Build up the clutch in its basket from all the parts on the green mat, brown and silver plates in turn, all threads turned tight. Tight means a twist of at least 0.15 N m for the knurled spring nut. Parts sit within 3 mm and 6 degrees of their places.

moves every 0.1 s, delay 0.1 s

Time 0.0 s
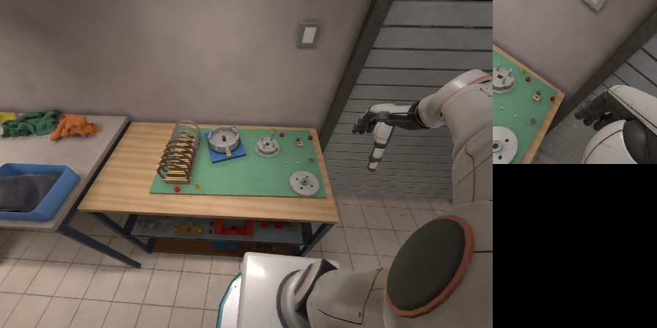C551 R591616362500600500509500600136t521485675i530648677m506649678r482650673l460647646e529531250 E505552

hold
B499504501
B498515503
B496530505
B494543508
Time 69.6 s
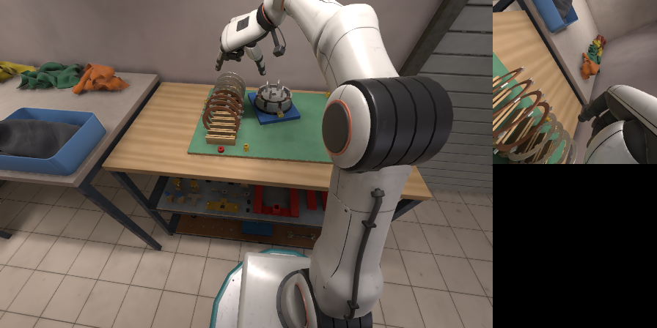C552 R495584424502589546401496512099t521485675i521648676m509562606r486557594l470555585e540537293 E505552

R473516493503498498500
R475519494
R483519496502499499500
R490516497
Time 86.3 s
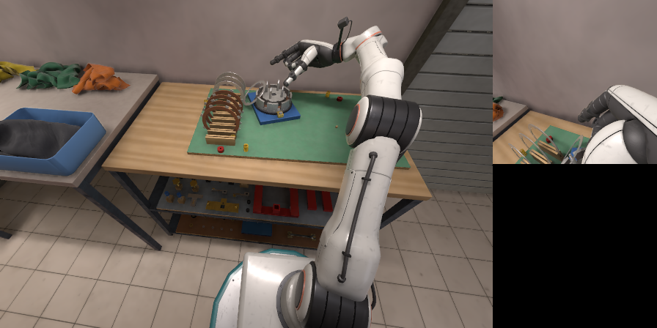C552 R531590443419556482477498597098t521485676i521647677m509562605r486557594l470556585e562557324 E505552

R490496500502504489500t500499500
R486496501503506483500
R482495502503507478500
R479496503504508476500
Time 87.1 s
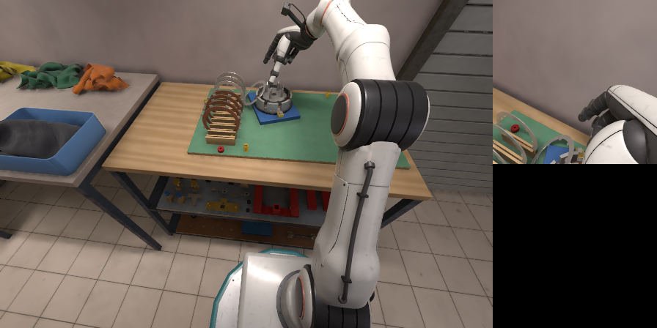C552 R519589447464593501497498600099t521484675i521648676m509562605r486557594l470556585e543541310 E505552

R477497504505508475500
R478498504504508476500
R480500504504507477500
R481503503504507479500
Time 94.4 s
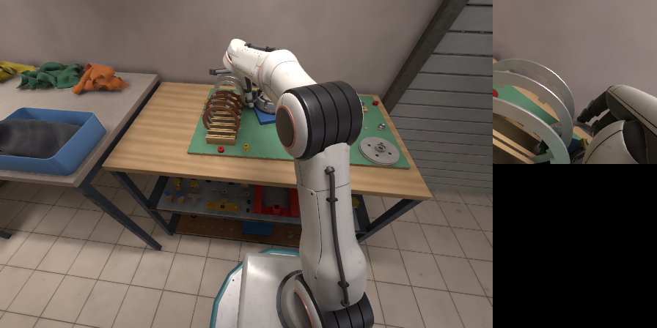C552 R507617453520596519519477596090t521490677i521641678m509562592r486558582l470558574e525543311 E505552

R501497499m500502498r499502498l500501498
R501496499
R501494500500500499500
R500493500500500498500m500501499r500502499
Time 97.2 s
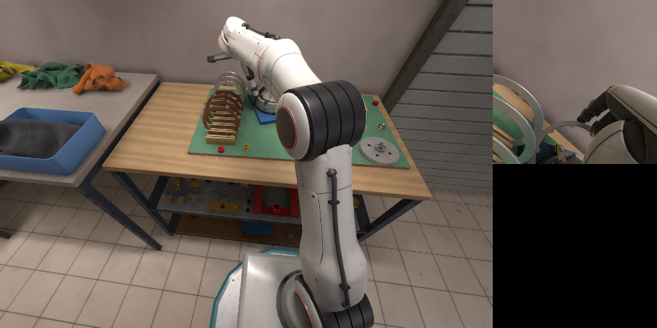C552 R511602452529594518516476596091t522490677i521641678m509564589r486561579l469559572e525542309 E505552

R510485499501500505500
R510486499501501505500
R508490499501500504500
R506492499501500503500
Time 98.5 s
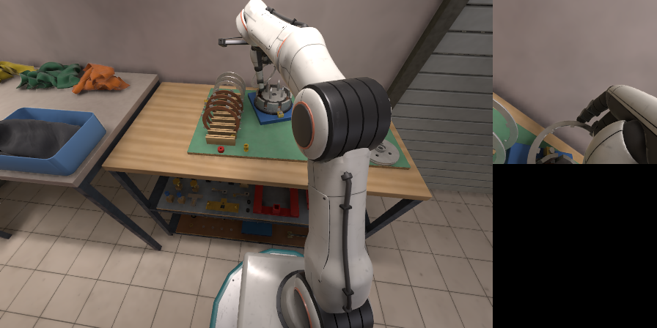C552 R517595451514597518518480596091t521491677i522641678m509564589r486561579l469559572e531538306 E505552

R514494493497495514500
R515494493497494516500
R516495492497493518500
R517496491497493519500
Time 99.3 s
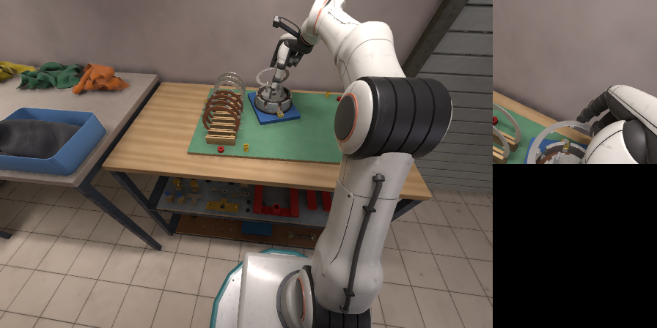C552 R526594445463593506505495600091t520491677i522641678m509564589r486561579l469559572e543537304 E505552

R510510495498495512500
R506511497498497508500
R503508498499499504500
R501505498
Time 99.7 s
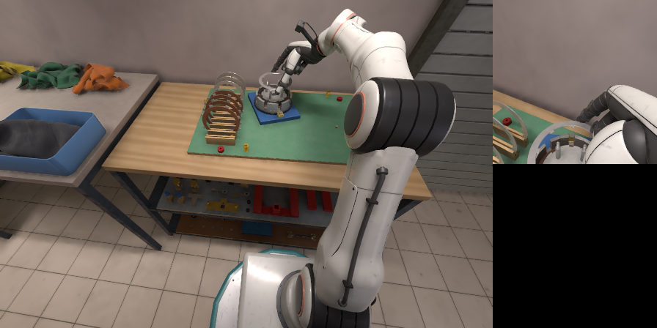C552 R529598443448586501499498600091t521491677i522641678m509564589r486561579l469559572e549539307 E505552

R500502499
R500500499
Rt502517503i499484503
hold
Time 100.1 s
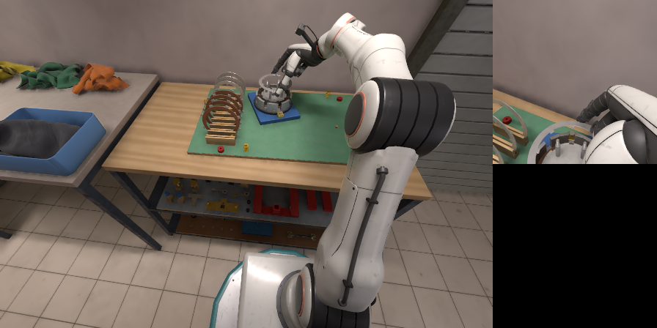C552 R529599443448586501499498600091t521491677i521641678m509564589r486561579l469559572e549539307 E505552

hold
R501500499
R501502499
R501505499500501501500
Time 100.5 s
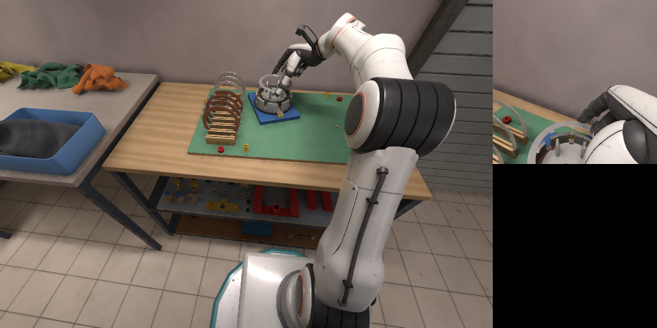C552 R529600443449586501499498600091t522491677i520641678m509564589r486561579l469559572e549539307 E505552

R501508499
R501510499500501501500
R501511499
R500511498t499517503i501484503
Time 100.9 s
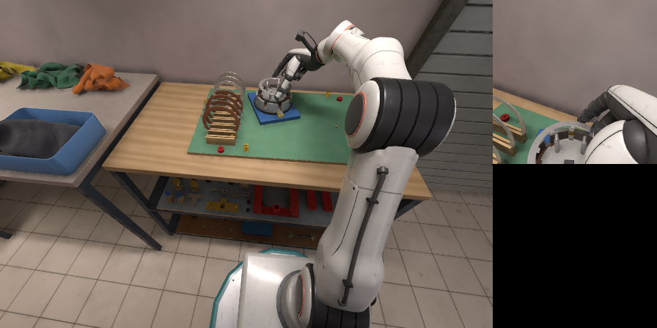C552 R530604443447585502501499600091t522491677i520641678m509564589r486561579l469559572e549539307 E505552

R500510499
R500507499
R500505499
R500502499
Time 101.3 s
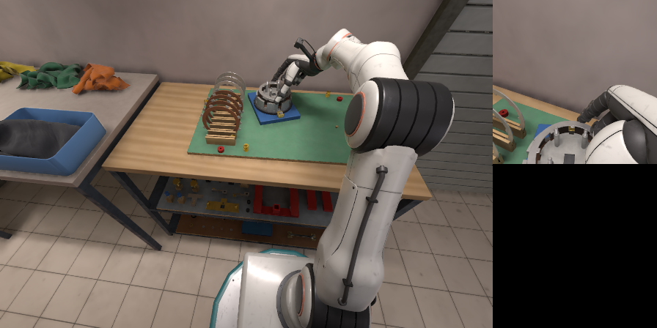C552 R529608443447585501501499600091t521491677i521641678m509564589r486561579l469559572e550540308 E505552

R500501499
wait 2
Rt500512503i500488503
Rt500504501i500496501
Rt500499500i500501500
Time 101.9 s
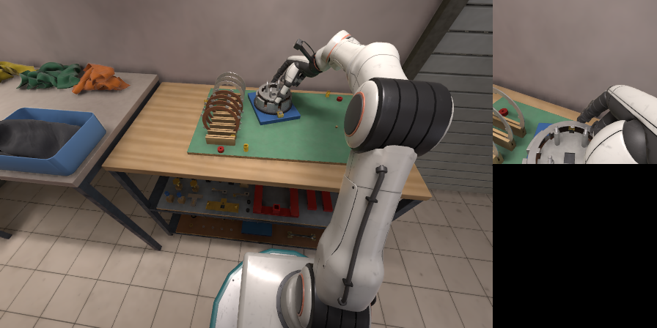C552 R529609443447585501501499600091t521491677i521642678m509564589r486561579l469559572e550540308 E505552

Rt500499500
Rt499498500i500501500
Rt499498499i500502499
Rt499495498i500505498m500499503r500499502l500499502
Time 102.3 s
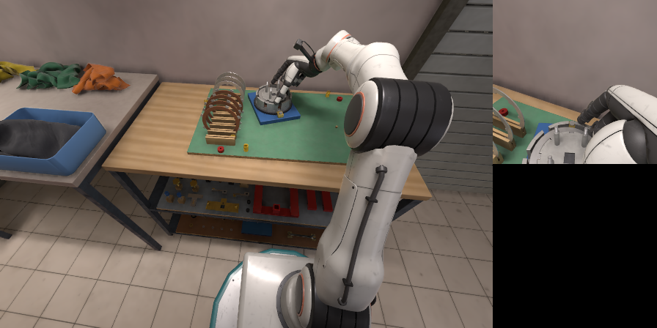C552 R529609443447585501501499600095t522488676i521644678m509564589r486561579l469559572e550540308 E505552

Rt500495499m500499508
Ri500506498m500499508r500497508l501497507
Rt500499500m500500509r500498506l501498504
Rt500501500m500499508r500496506l501498507
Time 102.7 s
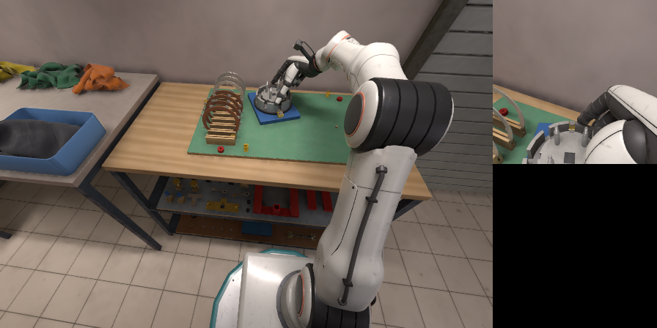C552 R529609443447585501501499600098t521483675i521643678m509563597r486558585l469557577e550540308 E505552

Rm500499506r500498505l501499506
Rm500499504
Rr500500503
Rm500500501r500501502l500500501
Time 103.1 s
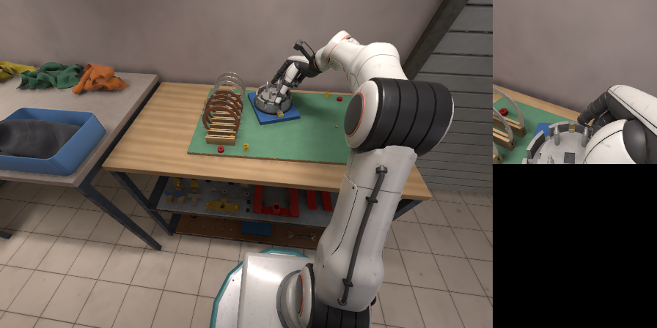C552 R529609443447585502501499600097t521485675i521644678m509561605r486556592l470555584e550540308 E505552

hold
Rr500501502
hold
hold
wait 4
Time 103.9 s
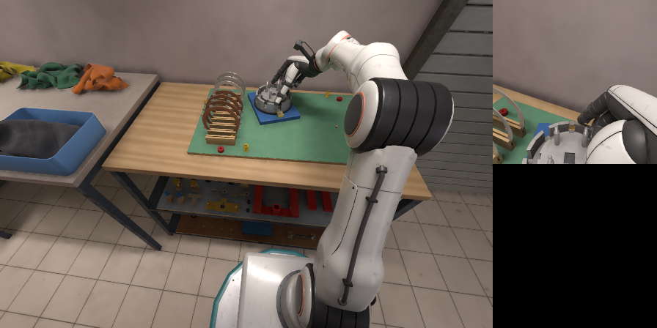C552 R529609443447585502501499600096t521485675i521644678m509562606r486557594l470555584e550540308 E505552

hold
hold
hold
hold
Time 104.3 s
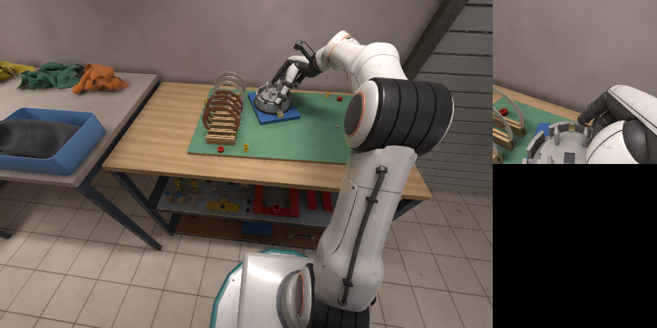C552 R529609443447585502501499600097t521485675i521644678m509562606r486557594l470555584e550540308 E505552

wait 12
R500495499t500502501i500502500
R500490499t500499500i500505499
R500482499
R499475498501499499500
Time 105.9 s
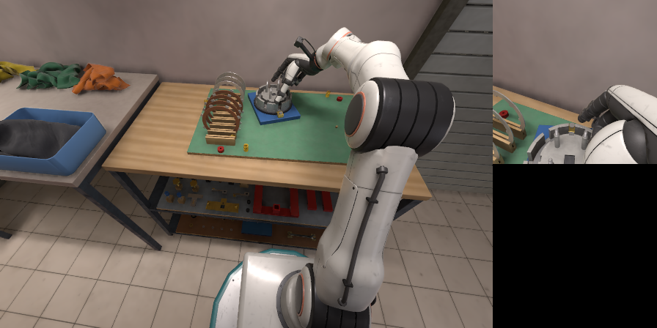C552 R529605443447585502501498600099t521485675i521648676m509562606r486557594l470555584e549539307 E505552

R497468496502498498500
R493465492504496496500
R486468486507492492500
R479474479510488489500
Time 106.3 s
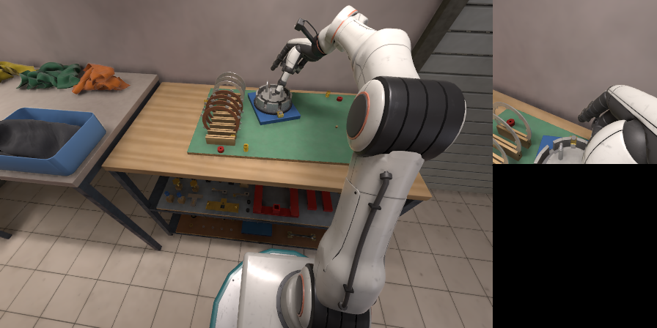C552 R526591440453588504494492599099t521484675i521647677m509562606r486557594l470555584e547536302 E505552

R472483473513484485500
R469492469516482482500
R465497465517480481500
R464498463517480480500
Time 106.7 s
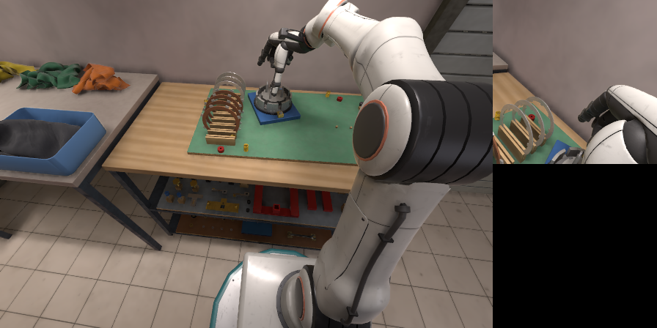C552 R514587427476596517463475590099t521484675i521647677m509562606r486557594l470555584e542529286 E505552

R466499464517480480500
R466500464517479481500
R466500463517479481500
R465501463517479480500
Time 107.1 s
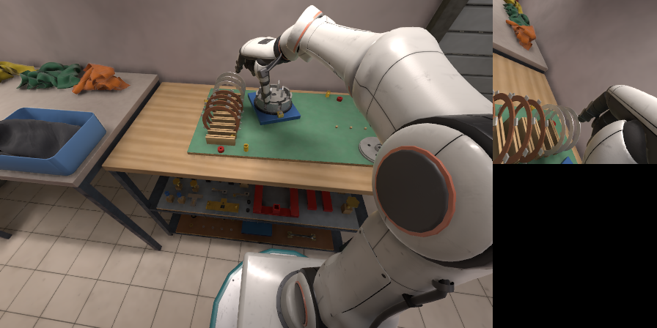C552 R503590409497592539430470565099t521484675i521647677m509562606r486557594l470555584e543529263 E505552

R466501463517479480500
R467502464517479481500
R468503464517479481500
R470505465516480482500
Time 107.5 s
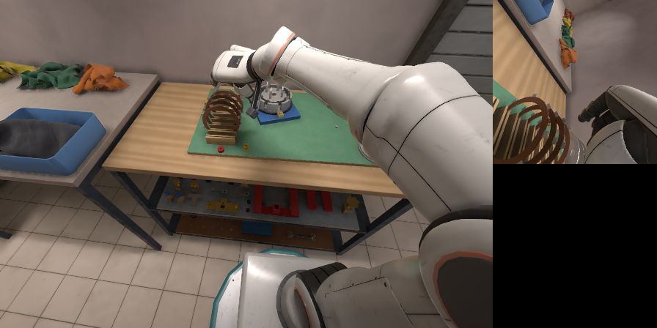C552 R489590394508576564407483532099t521484675i521647677m509562606r486557594l470555584e546529248 E505552

R475509471513484485500
R480514478510487488500
R487518486506491492500
R493518492503495496500
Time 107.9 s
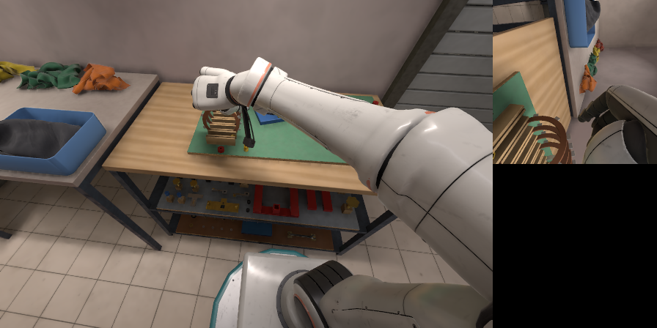C552 R480594386508563577401497512099t521484675i521647677m509562606r486557594l470555584e550530243 E505552

R498513496
R500508499
R501503500
hold
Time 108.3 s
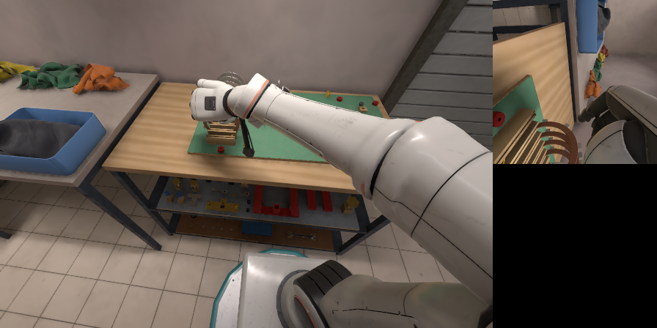C552 R479600384507562578400500509099t521484675i521647677m509562606r486557594l470555584e550530243 E505552

hold
R500502500500499500500
R500505500
R500509501
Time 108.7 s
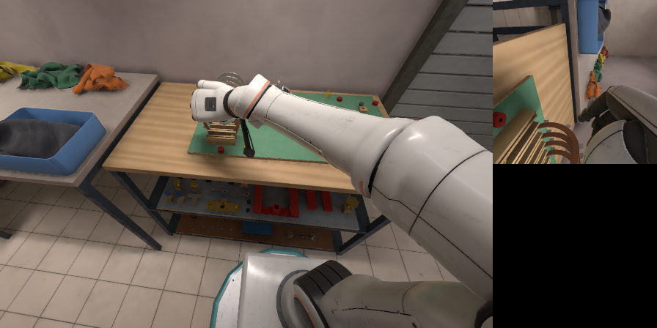C552 R479601384506562578400500508099t521484675i521647677m509562606r486557594l470555584e550530244 E505552

R500512502
R500516504
R500517506
R501516507
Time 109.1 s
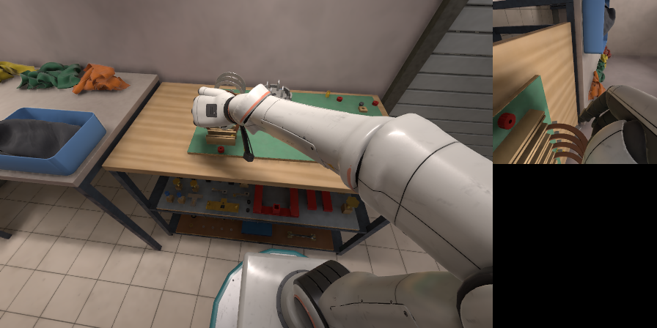C552 R478607386506562578400500509099t521484675i521647677m509562606r486557594l470555584e549529246 E505552

R501514507
R502510507
R502507506
R501504503
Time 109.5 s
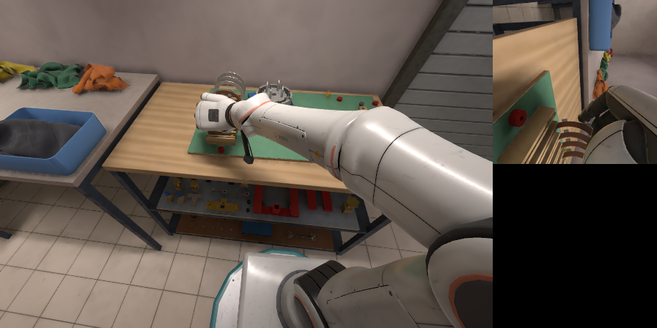C552 R479613389507562578400500509099t521484675i521647677m509562606r486557594l470555584e546529251 E505552

R500502501
hold
hold
hold
Rt500505501i500495501
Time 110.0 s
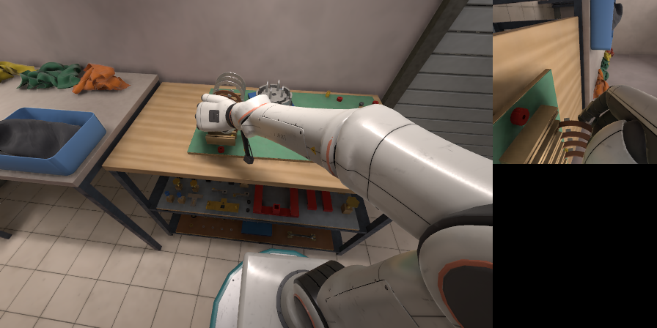C552 R479614390506562578400500508099t521484675i521647677m509562606r486557594l470555584e546529253 E505552

hold
R501499500t500504501i500499500
R501499500499500500500t500510503i500497501m500500499r499500498l501500499
Rt500517504i500492502m500500495r500500496l501501496
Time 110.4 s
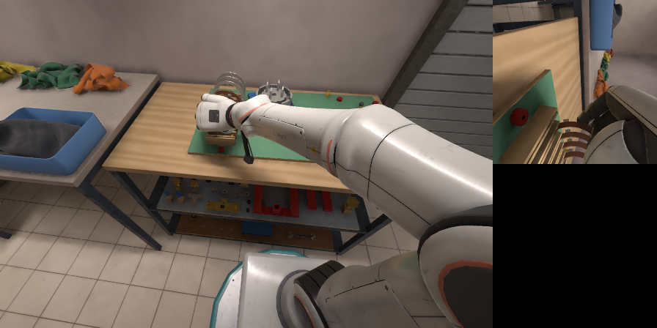C552 R478614390506562578400500508095t521485675i521642678m509562605r486557594l470555584e546529253 E505552

R501499500500500500500t500521505i500488503r500500496
Ri500486503m500500495r500500496l501501496
Rm500500496r500500496l501501497
R500500501m500500496r500500496l501501497
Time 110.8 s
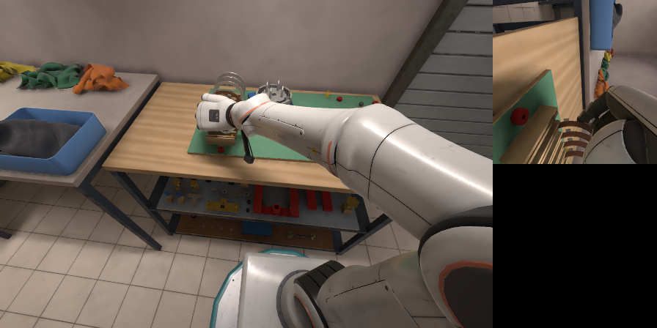C552 R479614390507562578400500509093t522487676i521642678m509562599r486557588l470557579e546529253 E505552

Rt499518504m500500496r500501496l500501497
Rm500500496r500501496l500500497
R500498501m500500496r499501496l500501497
R500496501m500500496r499501496l500501497
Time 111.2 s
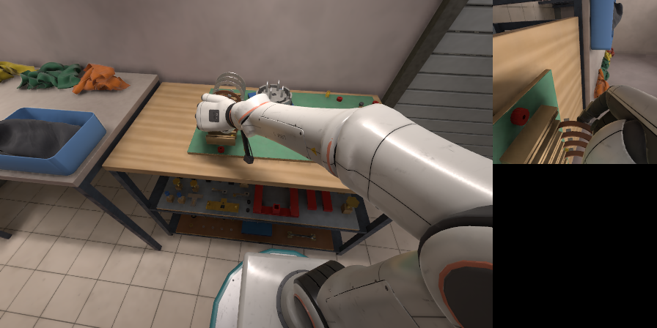C552 R479614390507562578400500509093t522488676i521642678m509562593r486558583l470558575e546529253 E505552

R500491501
R500485500m500501497r500502498l500501498
R502480500
R505478500
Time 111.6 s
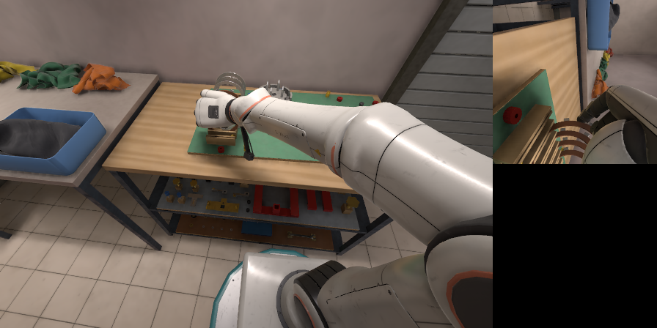C552 R479609390506562578400500508093t522489677i521643678m509563590r486559580l469559572e546529252 E505552

R512478499m500501499r499502499
R520477498
R530478497
R539478497
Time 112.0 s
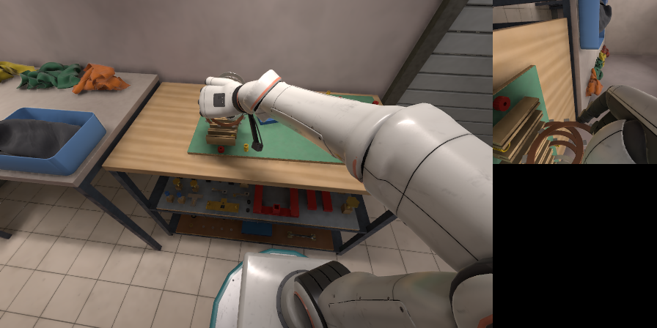C552 R485600389506562578400499508092t521490677i521643678m509564589r485561579l469560572e548529246 E505552

R543479498499501501500
R543479499498502502500
R539482503496505504500
R532486510494508507500
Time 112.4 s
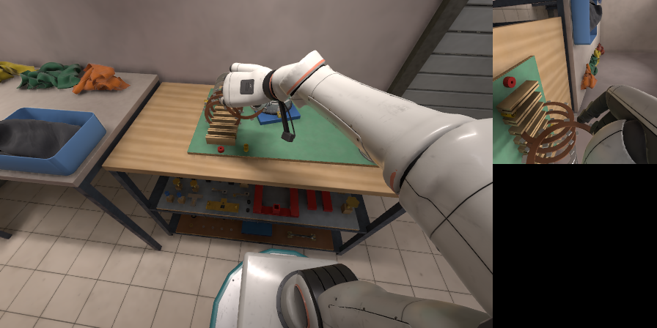C552 R505590389505564576401495510092t521490677i521643678m509564588r485561579l469560572e546531238 E505552

R525491517490512511500t501515503i500485503
R519494523487515514500
R514497526486517516500
R513498527486517518500
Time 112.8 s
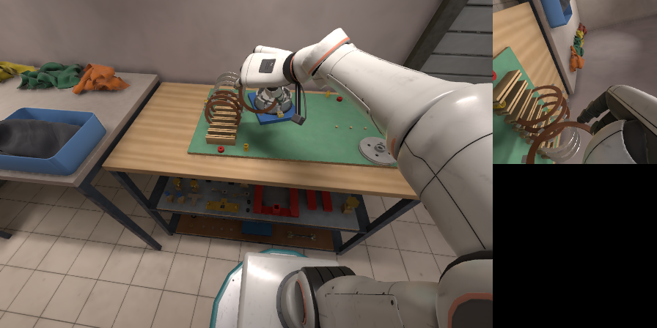C552 R513588396505577564406481529092t522490677i521642678m509564588r485561579l469560572e544529244 E505552

R513497526487517518500
R513497526487518518500
R513498527486518518500
R513499527486518518500
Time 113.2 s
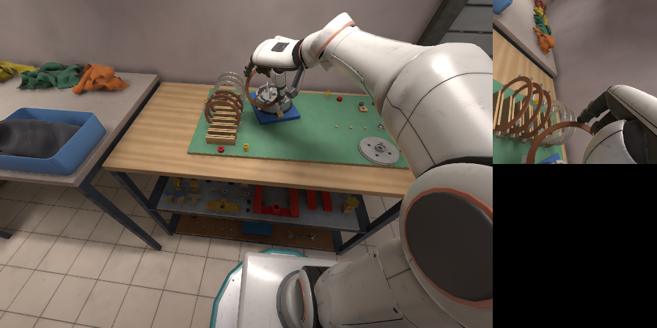C552 R518588407496589545425468558092t522490677i521642678m509564588r485561579l469560572e544529258 E505552

R514500527487518518500
R514502526487518518500
R514505526487518518500
R514508526487517518500
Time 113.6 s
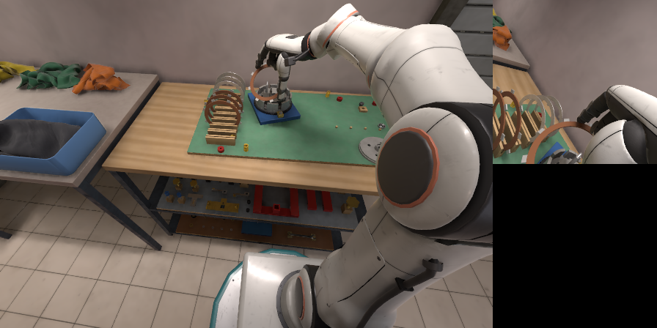C552 R524589419477594525458468585092t522490677i521642678m509564588r485561579l469560572e546531275 E505552

R514509525487517518500
R514510525487518518500
R513510524487518518500
R514511524487518518500
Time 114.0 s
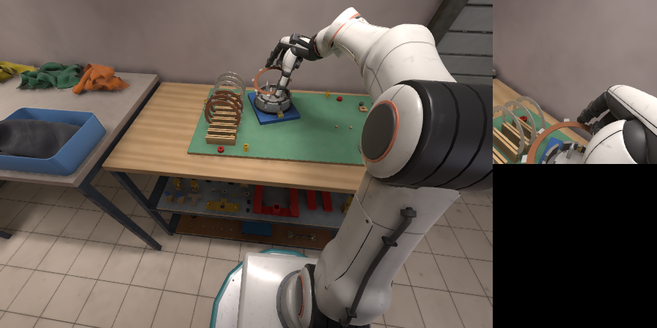C552 R528593429459590514486479597092t522490677i521642678m509564588r485561579l469560572e548533285 E505552

R513512522488516516500
R510514517490513513500
R508514512493510510500
R505513507497506506500
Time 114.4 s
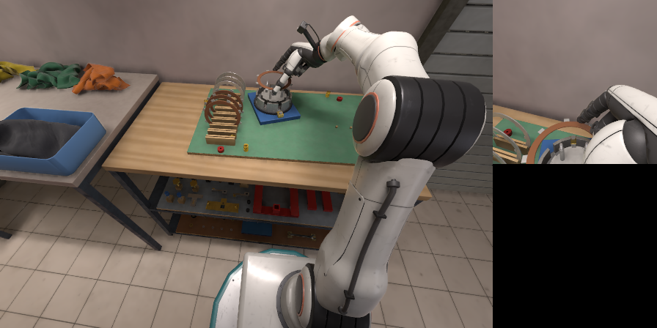C552 R528596441441580509511497599092t522490677i521642678m509564588r485561579l469560572e548535300 E505552

R502510503499503502500
R500507500
R500504499
R500501499
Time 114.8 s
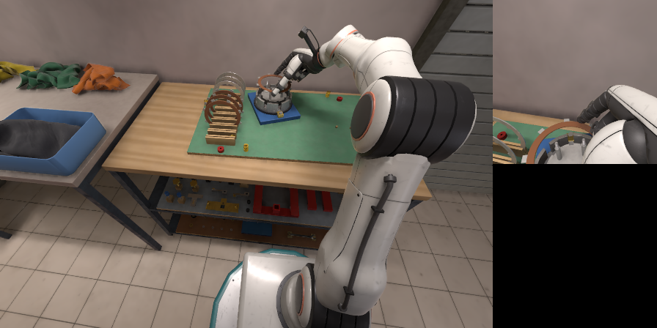C552 R529600443439578509515500599092t522490677i521642678m509564588r485561579l469560572e549536302 E505552

hold
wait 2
R500500499500500499500
R501502500500500498500
R501506500500501497500
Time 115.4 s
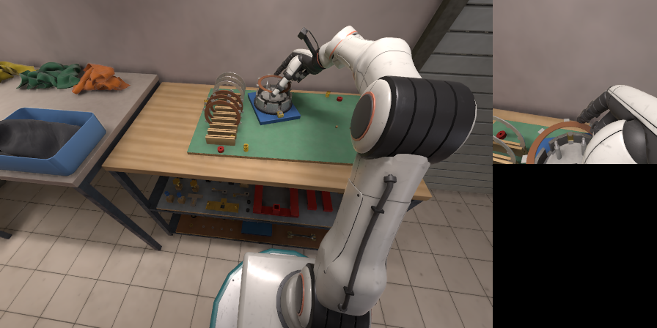C552 R529600443439579510515499599092t522490677i521642678m509564588r485561579l469560572e549536302 E505552

R501510499500501497500
R500511499500500498500
R501512499
R501511499500500499500
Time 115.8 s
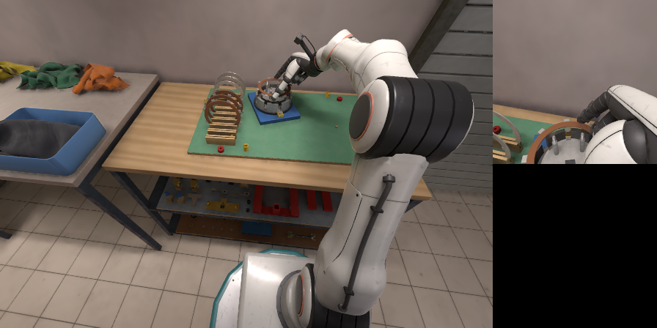C552 R530605443443581510515499599092t522490677i521642678m509564588r485561579l469560572e548536303 E505552

R501508499
R500504499500500500500
R500502499
hold
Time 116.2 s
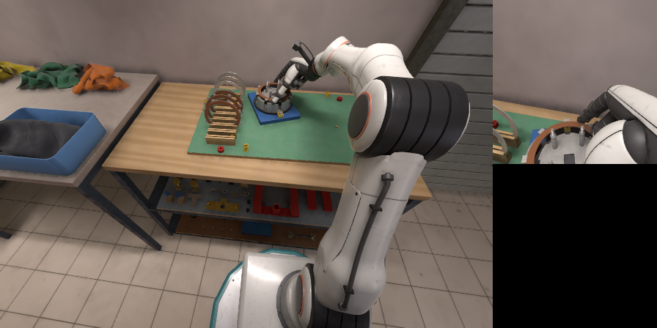C552 R530609443443582510515499599092t522490677i521642678m509564588r485561579l469560572e548537304 E505552

hold
Rt499507502i500493502
Rt499500500i500499500
Rt500499500i500501500
Rt500499500
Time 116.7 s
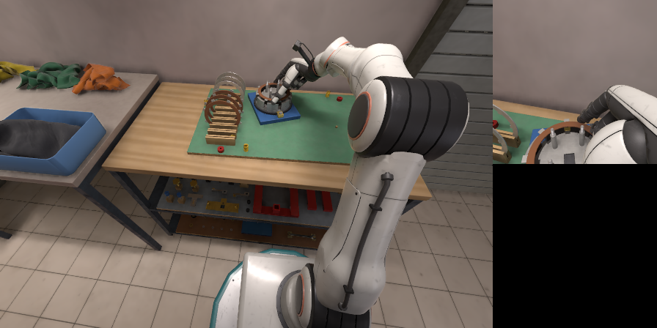C552 R530609443443582509515499599093t522488676i521642678m509564588r485561579l469560572e548537304 E505552

Rt501500500i500504499
Rt500499500i500504499
Rt500498499i500505498
Ri500503499
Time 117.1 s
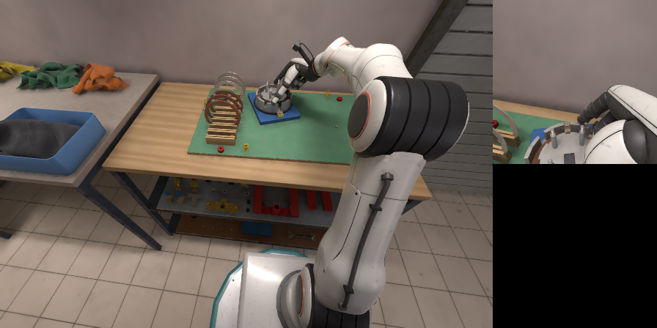C552 R530609443443582509515499599096t522486676i521644678m509564588r485561579l469560572e548537304 E505552

Ri500504499m500499504r500499502l500499502
Rm500498509r501495505l501496504
Rm500498512r501499507l500498506
Rm500499510r501499505l500499504
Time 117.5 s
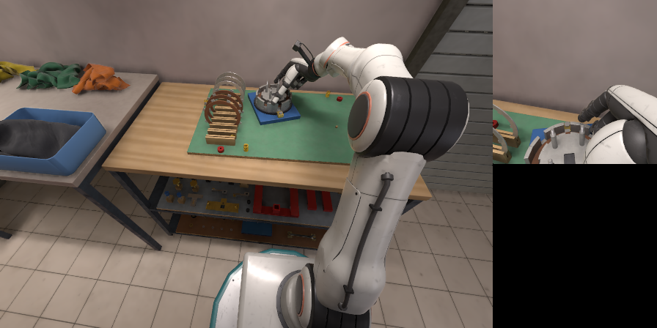C552 R530609443443582510515499599099t522485675i521648676m509562595r486558583l469557575e548537304 E505552

Rm500500507l501499507
Rr499500503
Rm500501502r499500503l501499505
Rr499500503
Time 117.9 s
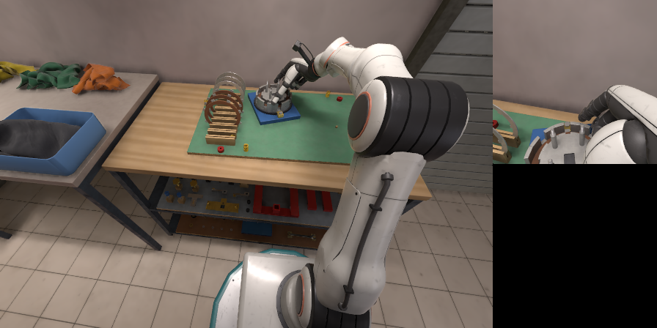C552 R530609443443582510515499599099t522485675i521648676m509561604r486558588l469555582e548537304 E505552

Rr500500503
Rr500500503
hold
Rr500499502
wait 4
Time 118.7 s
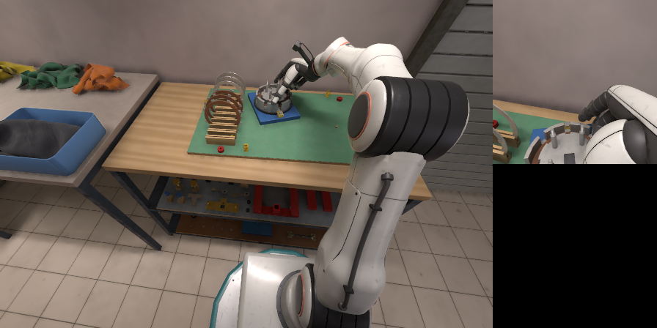C552 R530609443443582510515499599099t522485675i521648676m509562605r486557594l470555584e548537304 E505552

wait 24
R500495499
R500490499
R500482499
R499476499501499499500
R496468498502497497500
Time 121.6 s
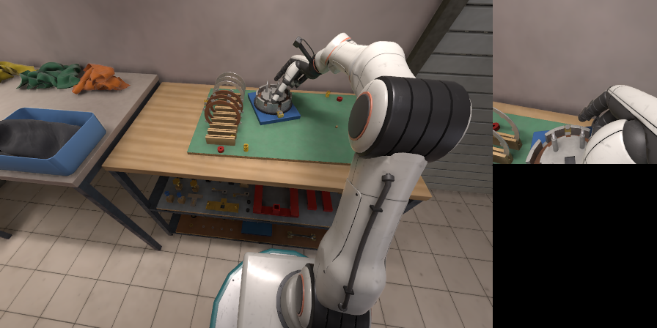C552 R530604443443582510515499599099t522485675i521648676m509562605r486557594l470555584e548536302 E505552

R492465498503494495500
R486467497507490492500
R480475496510486488500
R474483494512482484500
